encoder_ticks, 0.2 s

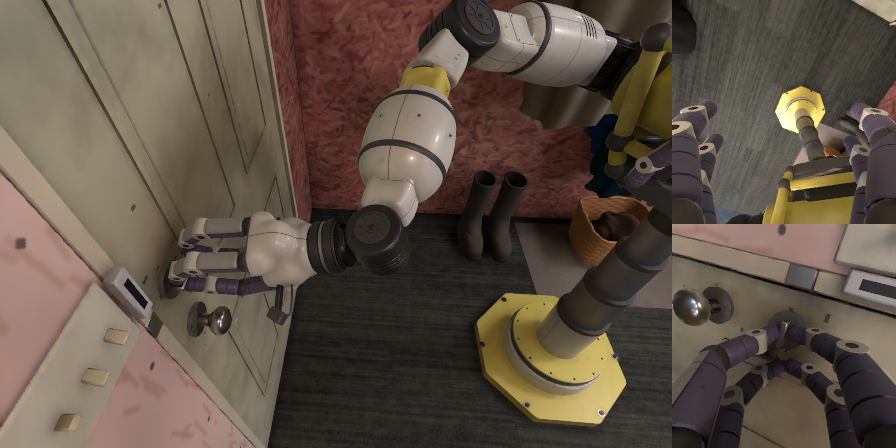R joints 110 9 -126 62 -134 73 -92, 1133 -307 1104, 79 -55 -28, 38 7 92, 8, tips 31 -18 236, 29 16 234, -29 11 234, -29 -11 234. L joints 144 27 -104 108 -41 89 -28, 455 111 1231, 0 0 -100, -21 -98 0, 202, tips 29 117 235, 29 -117 234, -29 -117 234, -29 117 234. Torso joints 557. Camera 1077 154 1620, -30 -60 -74, -88 48 -3
3294,2145,610,2752,529,2873,1000,8,31,-18,236,29,16,234,-29,11,234,-29,-11,234,3689,2360,863,3281,1579,3059,1730,202,29,117,235,29,-117,234,-29,-117,234,-29,117,234,557

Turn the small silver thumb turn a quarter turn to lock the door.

3304,2152,612,2776,530,2877,1003,20,31,-28,235,29,27,234,-29,22,234,-29,-22,234,3690,2360,863,3281,1579,3059,1730,202,29,117,235,29,-117,234,-29,-117,234,-29,117,234,557
